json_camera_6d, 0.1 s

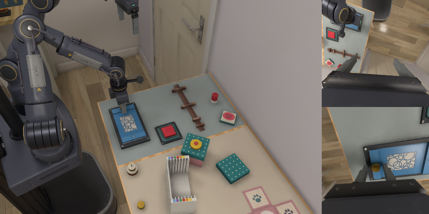R -168 -3 1203, 0 65 76, 31 72 -62, 45. L -131 -338 1109, 0 66 76, -54 -64 55, 110. Base. Camera 1794, 0 -66 -76
{"right": {"position": [-0.168, -0.003, 1.203], "rotation": [0.951, -0.235, 0.200, 0.309, 0.719, -0.623], "gripper": 0.045}, "left": {"position": [-0.131, -0.338, 1.109], "rotation": [-0.842, 0.407, -0.355, -0.540, -0.636, 0.551], "gripper": 0.110}, "base": [0.000, 0.000, 0.000]}

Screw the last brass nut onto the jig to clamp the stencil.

{"right": {"position": [-0.167, -0.005, 1.200], "rotation": [0.951, -0.236, 0.200, 0.309, 0.719, -0.623], "gripper": 0.045}, "left": {"position": [-0.131, -0.338, 1.109], "rotation": [-0.842, 0.408, -0.354, -0.540, -0.637, 0.551], "gripper": 0.110}, "base": [0.000, 0.000, 0.000]}
